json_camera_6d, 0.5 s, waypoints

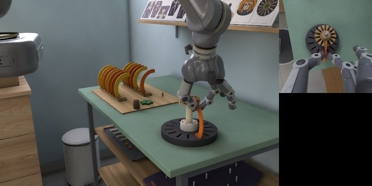R 176 33 864, 5 77 64, 97 -19 16, 1, tips 0 -13 176, 30 95 176, 0 11 178, -30 94 176. Base. Camera 414, -3 -96 -29
{"arm": {"position": [0.176, 0.033, 0.864], "rotation": [-0.248, -0.609, 0.754, 0.968, -0.193, 0.163], "gripper": 0.001, "thumb": [0.000, -0.013, 0.176], "index": [0.030, 0.095, 0.176], "middle": [0.000, 0.011, 0.178], "ring": [-0.030, 0.094, 0.176]}, "base": [0.000, 0.000, 0.000]}

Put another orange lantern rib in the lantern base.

{"arm": {"position": [0.176, 0.034, 0.864], "rotation": [-0.246, -0.609, 0.754, 0.968, -0.193, 0.160], "gripper": 0.011, "thumb": [0.000, -0.019, 0.176], "index": [0.030, 0.113, 0.166], "middle": [0.000, 0.016, 0.178], "ring": [-0.030, 0.110, 0.168]}, "base": [0.000, 0.000, 0.000]}
